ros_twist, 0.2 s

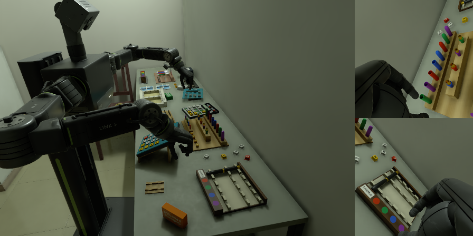R 472 -317 212, 0 0 -100, 91 42 0, 14, tips 13 21 105, 13 58 106, 6 36 62, -8 33 55, -18 33 50. L 473 321 210, 0 0 -100, -91 42 0, 13, tips 12 -21 104, 13 -57 106, 6 -36 62, -8 -34 55, -18 -32 50. Base. Camera 524 -900 640, -9 89 -45, 100 6 -7

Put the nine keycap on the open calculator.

right_twist: {linear: {x: 0.000, y: 0.000, z: 0.000}, angular: {x: 0.00, y: 0.00, z: 0.00}}
right_gripper: {position: 0.013}
right_thumb: {thumb_x: 0.000, thumb_y: 0.000, thumb_z: 0.000}
right_index: {index_x: 0.000, index_y: 0.000, index_z: 0.000}
right_middle: {middle_x: 0.000, middle_y: 0.000, middle_z: 0.000}
right_ring: {ring_x: 0.000, ring_y: 0.000, ring_z: 0.000}
right_little: {little_x: 0.000, little_y: 0.000, little_z: 0.000}
left_twist: {linear: {x: -0.002, y: -0.002, z: 0.001}, angular: {x: 0.00, y: 0.00, z: 0.00}}
left_gripper: {position: 0.013}
left_thumb: {thumb_x: 0.000, thumb_y: 0.000, thumb_z: 0.000}
left_index: {index_x: 0.000, index_y: 0.000, index_z: 0.000}
left_middle: {middle_x: 0.000, middle_y: 0.000, middle_z: 0.000}
left_ring: {ring_x: 0.000, ring_y: 0.000, ring_z: 0.000}
left_little: {little_x: 0.000, little_y: 0.000, little_z: 0.000}
cmd_vel: {linear: {x: 0.064, y: -0.279}, angular: {z: 0.00}}
